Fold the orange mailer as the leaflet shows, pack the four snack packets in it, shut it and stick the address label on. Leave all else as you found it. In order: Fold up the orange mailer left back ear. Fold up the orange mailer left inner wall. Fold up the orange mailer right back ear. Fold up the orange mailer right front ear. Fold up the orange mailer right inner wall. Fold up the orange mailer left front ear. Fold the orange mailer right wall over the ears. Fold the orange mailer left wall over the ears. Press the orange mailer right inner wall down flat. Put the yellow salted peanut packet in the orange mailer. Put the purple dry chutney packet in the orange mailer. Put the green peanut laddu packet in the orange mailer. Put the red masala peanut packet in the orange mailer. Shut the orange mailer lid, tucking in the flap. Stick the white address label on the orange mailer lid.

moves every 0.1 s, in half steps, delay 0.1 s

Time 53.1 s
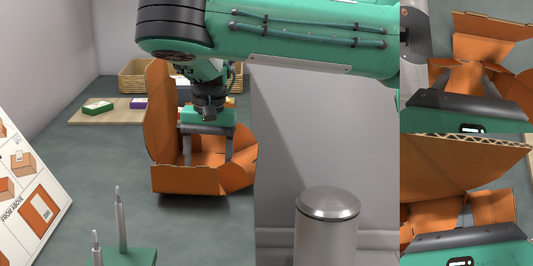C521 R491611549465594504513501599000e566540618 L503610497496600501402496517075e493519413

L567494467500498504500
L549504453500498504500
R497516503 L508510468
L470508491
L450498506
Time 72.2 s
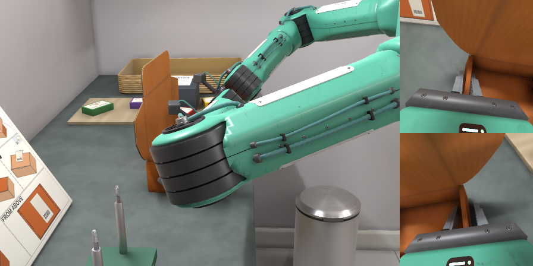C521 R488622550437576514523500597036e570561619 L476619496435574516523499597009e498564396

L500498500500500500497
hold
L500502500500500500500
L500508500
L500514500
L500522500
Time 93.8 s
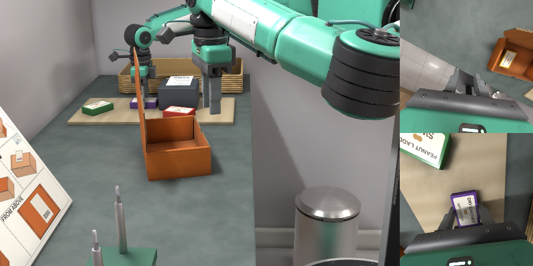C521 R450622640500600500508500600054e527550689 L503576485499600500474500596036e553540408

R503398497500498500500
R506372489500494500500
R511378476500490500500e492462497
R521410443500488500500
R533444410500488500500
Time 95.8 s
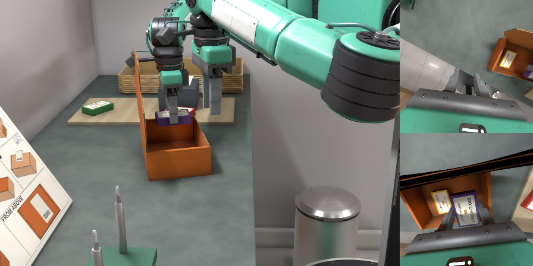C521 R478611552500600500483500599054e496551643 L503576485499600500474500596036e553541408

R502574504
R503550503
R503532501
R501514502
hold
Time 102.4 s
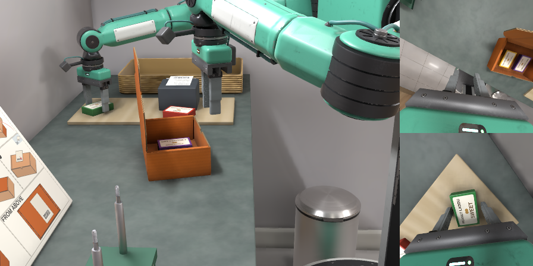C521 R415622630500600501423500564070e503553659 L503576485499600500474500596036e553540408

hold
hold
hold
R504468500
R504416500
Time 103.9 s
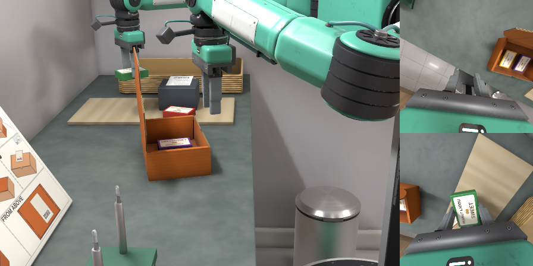C521 R448592614499600501452499588054e515541679 L503576485500600500474500596036e553540408

R595502407499532498500e480502478
R570502388499532498500
R551502374499528498500
R541502367499522498500
R536502370499512498500
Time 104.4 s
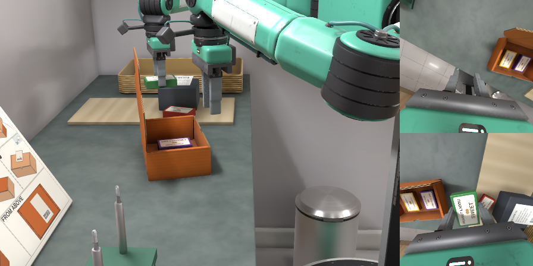C521 R470592585499600500480499598054e506542667 L503576485500600500474500596036e553541408

R534500370499506498500e445498395
R534500370e450494389
R535500372
R533506373
R532516376
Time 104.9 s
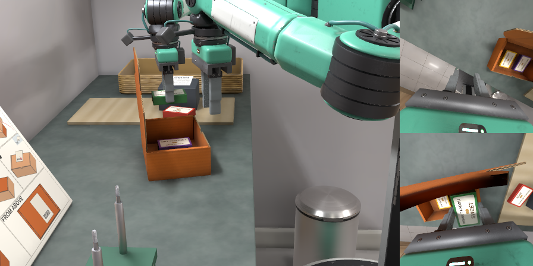C521 R477593554500600501484499599054e495541645 L503576485499600500474500596036e553540408

R527544395
R519584433e493546433
R510602467e500550463
R503588492
R501562502
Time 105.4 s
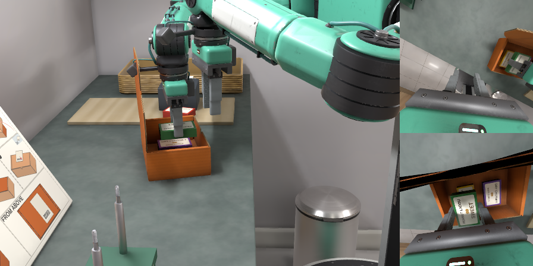C521 R482611530500600501484499599054e491551622 L503576485499600500474500596036e553540408

R502540504
R503524503
R502510504
hold
hold
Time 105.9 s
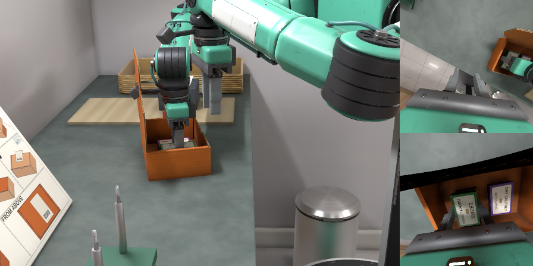C521 R482619531500600500484500599054e492555623 L503576485499600500474500596036e553540408

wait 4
R502498504
hold
R501498502
hold
R501498502500500500516
hold
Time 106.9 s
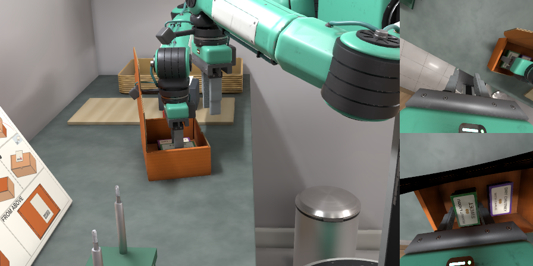C521 R482619531500600500484500599054e492555623 L503576485499600500474500596036e553540408

hold
hold
R503490501
R503446501
R501400506e495450509
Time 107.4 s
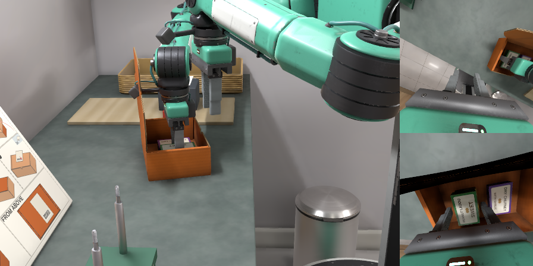C521 R482615531500600500484500599070e492553623 L503576485499600500474500596036e553540408

R499380529e497438529
R500394556e503442553
R497436590
R494474618500496500500
R493498631500482500500
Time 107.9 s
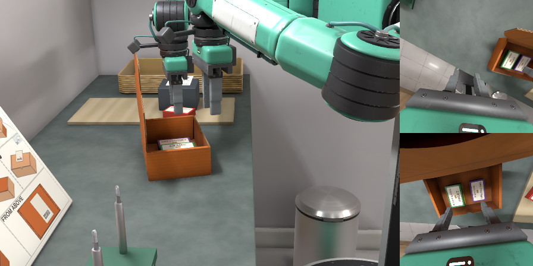C521 R481594548500600500483500599070e494542640 L503576485499600500474500596036e553540408

R496502632500464500500
R496504632500446500500e550498618
R497504630500436500500
R494502629502430499500
R494500629502428499500
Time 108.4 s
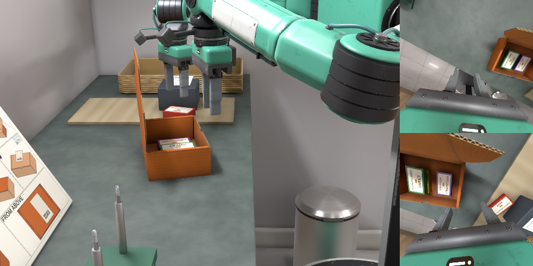C521 R480595582500600500439500579070e509543671 L503576485499600500474500596036e553541408

R494504629500430500500e577498593
R495504626500432500500e577494584
R496502604501442502500
R498502572501458502500
R499498538500478500500
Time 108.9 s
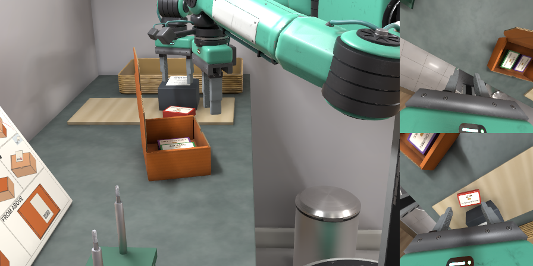C521 R479596611500600499407500537070e528542691 L503576485499600500474500596036e553540408

R501500513502492499500
R502498499
hold
hold
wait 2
R503498497
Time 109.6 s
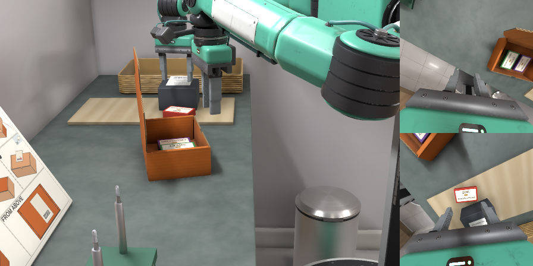C521 R479596613500600500406500534070e529542691 L503576485499600500474500596036e553540408

hold
hold
hold
R502542499500506500530
R500586500500512500500
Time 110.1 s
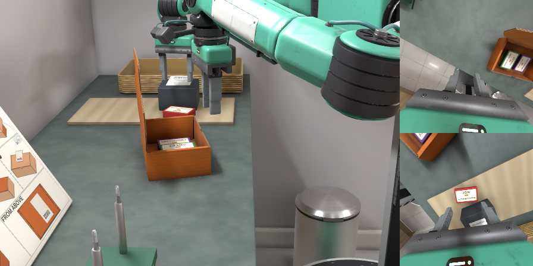C521 R479596612500600500406500534072e529542691 L503576485499600500474500596036e553540408

R500610500500512500500
R502602499e495532493
R504576498e496522495
R502544499e497512497
R502518499
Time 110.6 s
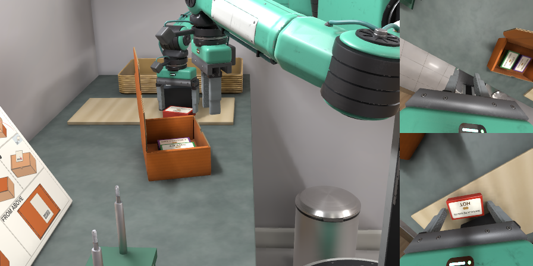C521 R479621612500600500408500540100e528550690 L503576485499600500474500596036e553540408

hold
hold
hold
R502498499500502500482
hold
hold
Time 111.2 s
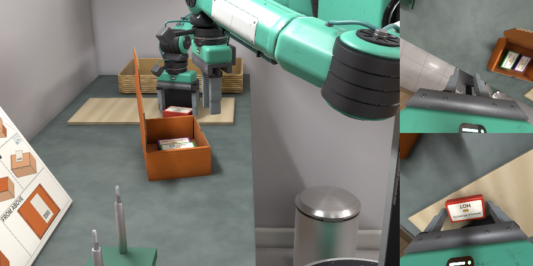C521 R479622612500600500408500540088e528551690 L503576485499600500474500596036e553540408

hold
R502470499500504500500
R503418501500510500500
R502378495500528500500
R501370482500550500500e489462494
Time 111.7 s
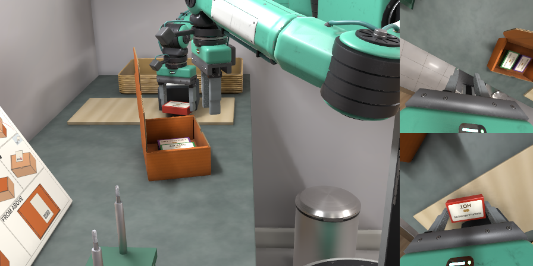C521 R479612612500600500411500546084e528547691 L503576485500600500474500596036e553540408

R501392452500566500500e463464470
R502432412502572499500
R503470384502572499500
R503490368502572499500
R504498368500564500500e421498397
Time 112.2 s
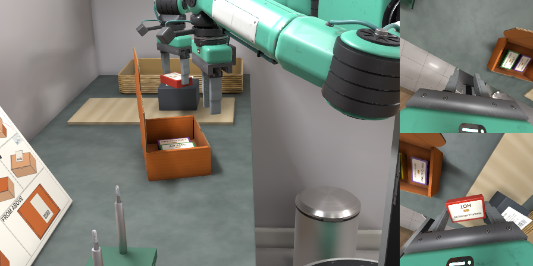C521 R479593596500600500447500585084e517542680 L503576485499600500474500596036e553540408

R504500368500552500500
R504506372500534500500
R505518374
R503546394
R503586431498500501500e479538435
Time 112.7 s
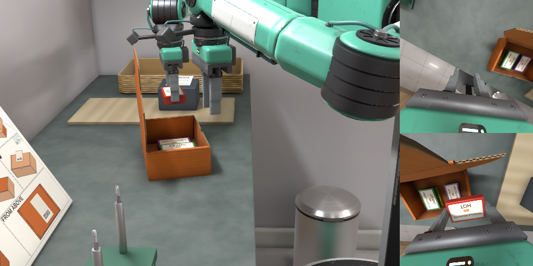C521 R478595559501600501484499599084e496544647 L503576485499600500474500596036e553540408

R502600469
R501588493
R501564502
R502542504
R503524501
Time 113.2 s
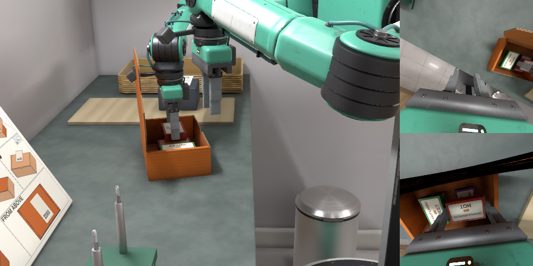C521 R478617552500600500484500599084e496554643 L503576485499600500474500596036e553540408

hold
hold
hold
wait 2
R502498504
hold
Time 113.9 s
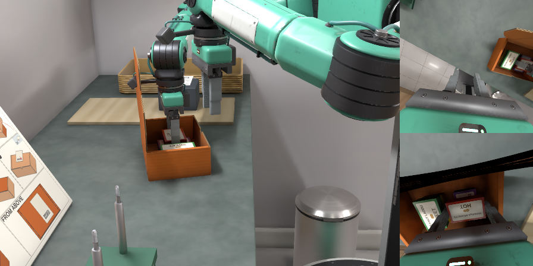C521 R478619552500600500483500599084e496554643 L503576485499600500474500596036e553540408

hold
hold
R501498502500500500510
hold
hold
R503500501
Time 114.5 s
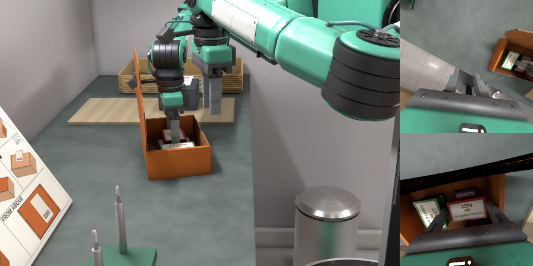C521 R478619552500600500483500599094e496554643 L503576485499600500474500596036e553540408

R503470501
R503416501
R501402502
R503442501
Re498490496
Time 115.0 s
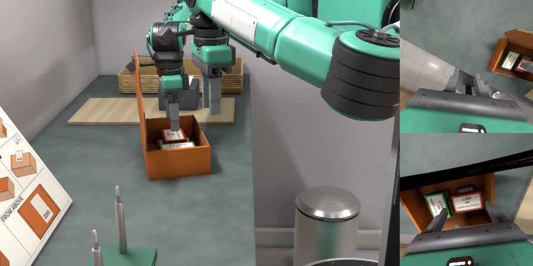C521 R478605552500600500483500599094e495548644 L503576485499600500474500596036e553540408

R501500502
hold
R501498502500500500476 L503498501500500500533
hold
R503498501
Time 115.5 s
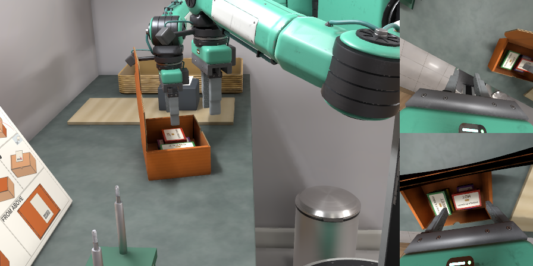C521 R478604552500600500483500599073e495547644 L503576485500600500474500596048e553540408

hold
hold
hold
R501474506 L486498508501512508500
R498430516 L458496518502532525500
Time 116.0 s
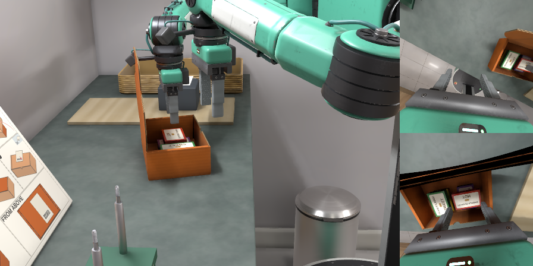C521 R478604552500600500483500599070e495547644 L503576485499600500474500597069e553540408

R495402535497496503500 L435494526505548537500
R494402561497488508500e520454557 L427492527505554542500
R491416580493476514500e534462585 L427494527505554542500
R489422587488464523500e549468599 L427500529505554542500
R483424588486454528500 L432516529505554542500
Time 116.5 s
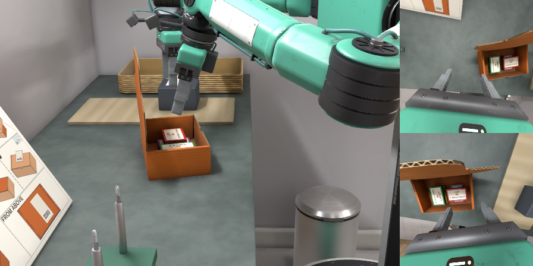C521 R476579568490599494468503595070e503536661 L483575492466593514524494597069e553544409

R474428583484450529500 L441536530506554541500
R451446558484452529500 L448546526506544534500
R424486520486456528500 L458560524503526523500
R414530487490466522500 L466558521502510510500
R433572470e482532479 L472546516e488518512
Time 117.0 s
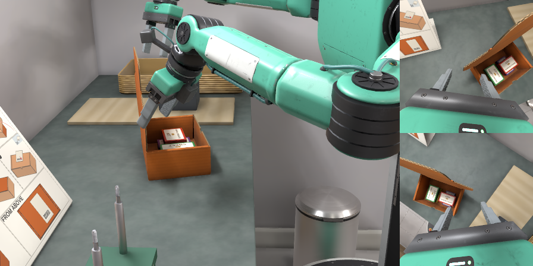C521 R461572580473593475433501574070e514539677 L470588499452582531553500585069e554556410

R459586470499496503500 L484528509e488508512
R479574476 L497510503e492504508
R491548484 Le497508503
R499520492
hold
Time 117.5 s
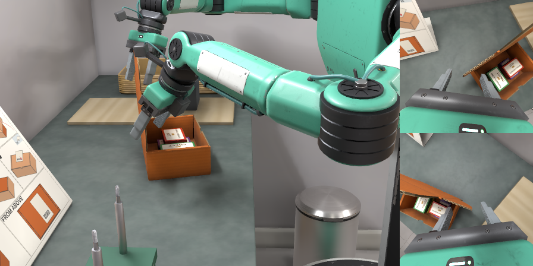C521 R455587575473593474431500573070e510545673 L468592501452582531553500585069e552557411

hold
hold
hold
R502498499
R501498497 L502498499
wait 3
R512498497504498498460 L513498505499502503460
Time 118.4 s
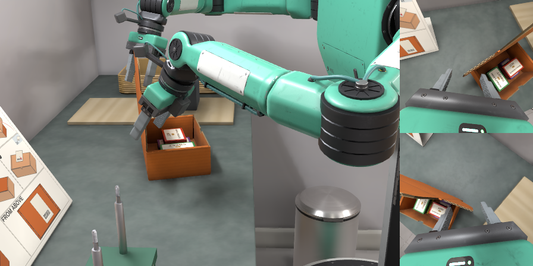C521 R454587574472592474431500573070e510545672 L468592501452582531553500585069e553557411

R522498495507498495460 L524496509499500503460
R531498491508500494460 L531498517499486503460
R535500490508504492470 L534498523501468502473
R536500482505524491500 L533498536501454502500
R530500485504548494500 L525498533500442500500
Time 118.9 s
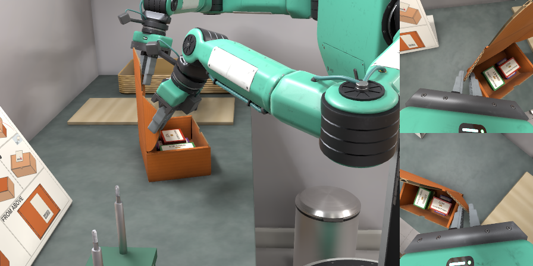C521 R460588573477595480433499574009e508543669 L474592504447581523541501591008e550558413

R529498477502560495500 L520496542501438502500
R525498472502562495500e472488455 L514496544503438501500
R520498470502560495500 L507498543503440501500
R513498470502552495500 L503498538501446502500
R507498480501532497500 L503498527500468500500
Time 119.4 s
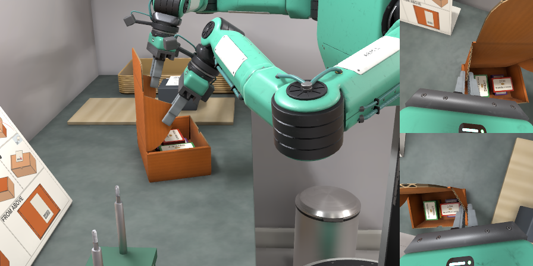C521 R466588567474596494474500597007e502541660 L478592513442581496493500600007e537561427

hold
R504498498
hold
R504498498500500500500 L502498499500500500500
L501498502
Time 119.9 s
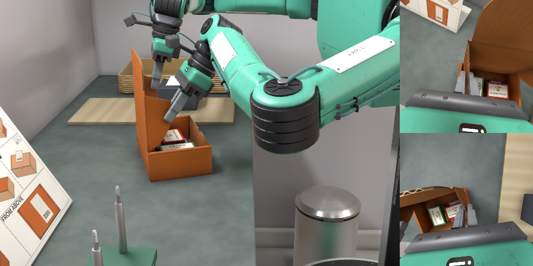C521 R466588564475597498488499599007e500541656 L478592516443581487479500598007e532562434

R504500498498500501500 L501498502501500502500
hold
hold
hold
R492496492501494497500 L507496495501492497500e496492502
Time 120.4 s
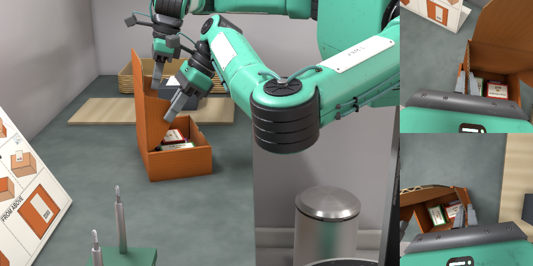C521 R467588564475597497488500599007e500541656 L478592516443581487478500598007e532562434

R486496487501488493500 L509496490502488495500e496486502
R490496487500490496500 L506496493502490495500e496488502
hold
hold
hold
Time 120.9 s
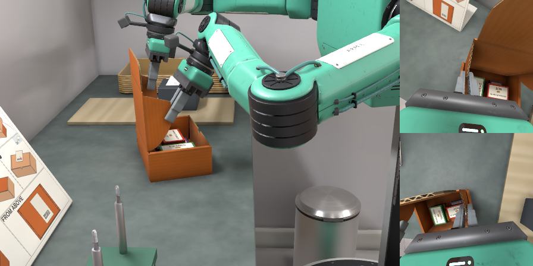C521 R464587562478597496482500598007e499541654 L479591515446583485472500596007e531560434

R502498499500500500497 L504498498500500500497
hold
L502498499
hold
R510504502497500512500 L508504503497500512500e499492498
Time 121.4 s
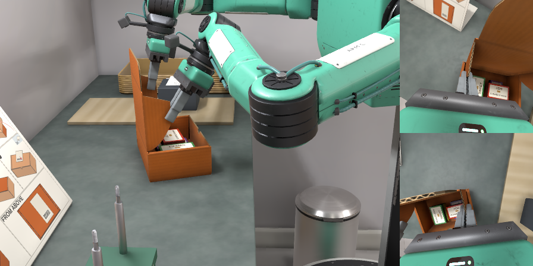C521 R464587562478597496482500598003e499541654 L479591515447583484472500596002e531560434

R525514507492500532500 L520514507492500532500e498476494
R537522510487500547500 L528522510488502549500e493466499
R540528511487500551500 L530526509488502553500e485466515
R534528507488500549500 L525528509488502549500e477470527
R527530506488500544500 L519526509490500543500e463450551
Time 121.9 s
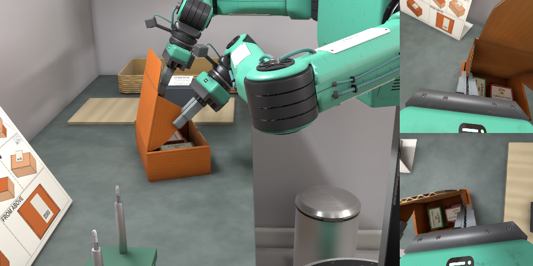C521 R471592564446584489482501598003e504547663 L484597516422559479472498596002e528552436

R523528503488500538500 L517526510493500540500e445400584
R516518502493500525500 L511516506494502527500e457410573
R509506501 L505504502e483454536
Le498488505
hold
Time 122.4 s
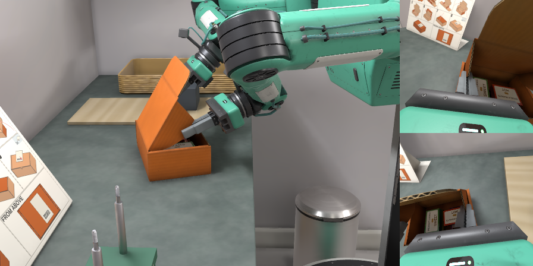C521 R475597565428568485482503598003e506552665 L486601517410537476473498596002e521538449

R503498497500498500539
hold
R506494499499500498500
R531470506501500493500
R554446518506500484500
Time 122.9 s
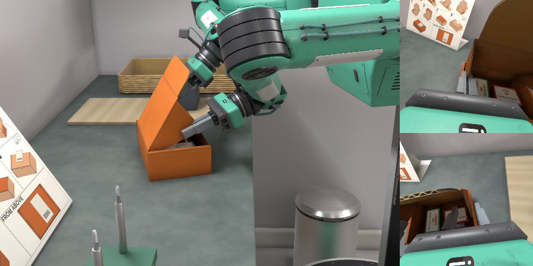C521 R476596565429569484482503598042e506551666 L486601516411538476473498596002e521537449

R534456553512500467500
R493478586517498449500
R458468570523474457500
R439440530526444478500
R432424503527428491500e502448499
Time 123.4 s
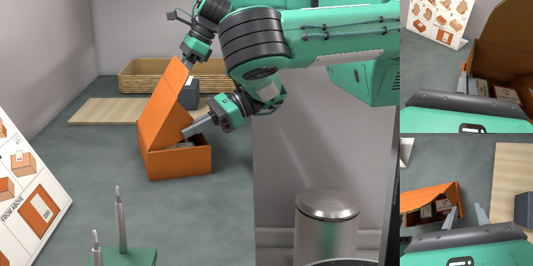C521 R476585579455588489469497595042e514540677 L486601517411538476473498596002e521537449

R431422492527424493500
R447432468528422495500
R470446441528422495500
R499468416528424495500
R518486405527424493500
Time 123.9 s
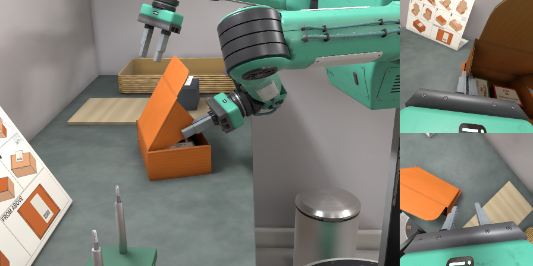C521 R463569571471595485416482551042e505530664 L486601517411538476473498596002e521537449

R529498401527424493500e450476393
R531500400525426493500
R533498399524432494500
R534502405520442496500
R538504442512464497500
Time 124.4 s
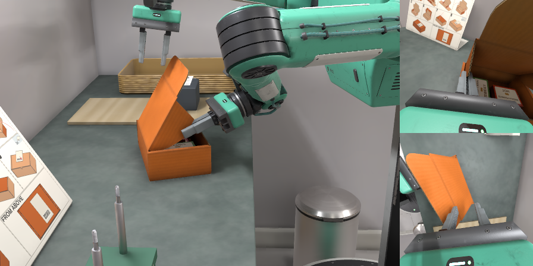C521 R469568545486599495402485485042e494525636 L486601517410538476473498596002e520537450

R544512486
R542522512
R537534515e502510514
R528544510e500516511
R518552507
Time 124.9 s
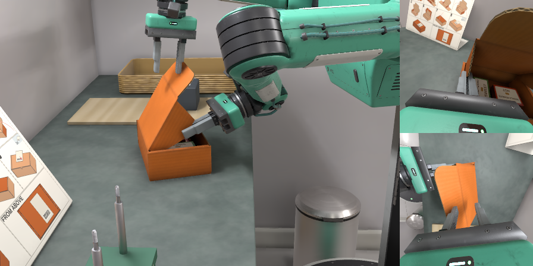C521 R479573541487599496404486475041e494527636 L486602517410537476474498596002e520537450

R506556504
R494552501
R487546499
R484542498
R481532497
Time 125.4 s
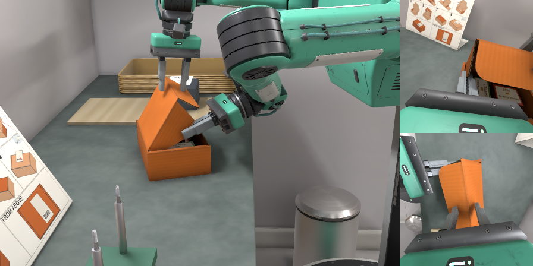C521 R479585542487599496404487475042e493533636 L486602516410538476474498596002e521537449

R483522496
R500498500
R518474507
R518472507
R510484504
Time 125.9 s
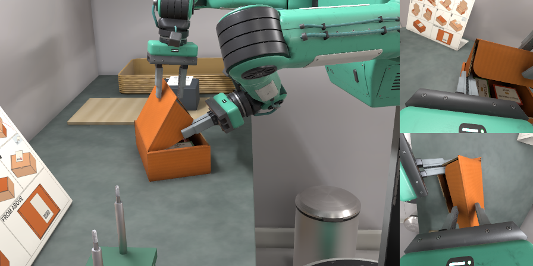C521 R478586542488599497404487474042e493534636 L486601516411538476473498596002e520537449

hold
hold
hold
L504498500503500501540
R500500500 L512496503502500499540e498490505
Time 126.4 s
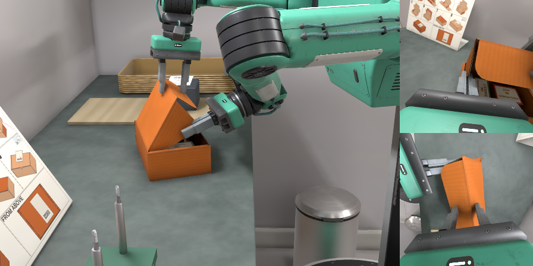C521 R479584542487599496404487475042e493533636 L486601516411538476473498596002e520537450

L544482512504500494540e497484508
L570468511506500484540
L565476468508500464540
L543492417514502446540
L531510400529506440524
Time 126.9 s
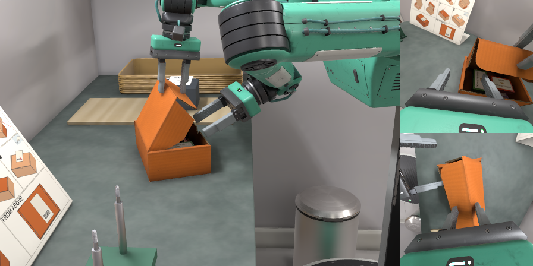C521 R479584542487599496404486475042e493533636 L498597513419555478473499596095e528530437

R503500497501500502500 L527520410540510442500
R512508502498500510500 L496530450531508461500
R524520509494502522500e504500520 L459542489514504483500
R527530517491502530500 L453546513
R527532517490500533500 L471536514500500500500
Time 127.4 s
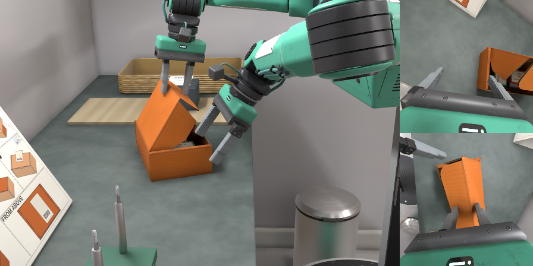C521 R481586542479598495405479476042e494533638 L498604498443582497476486596109e547530414

R524530511491500530500 L492526506
R522526506493500525500 L496524502
R514516503496500517500 L498518501
hold
R503502501498500501500
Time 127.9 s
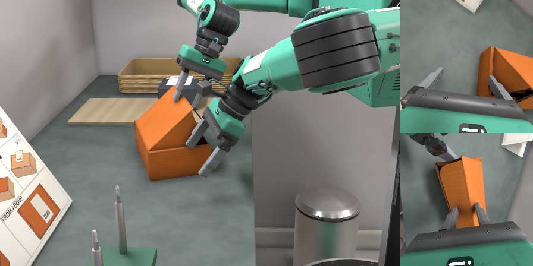C521 R487592544456589489414454478042e495535641 L493610500442582498476485596109e545534416

hold
hold
R494508501500500500500
R484516498499500503500
R480524498499500507500
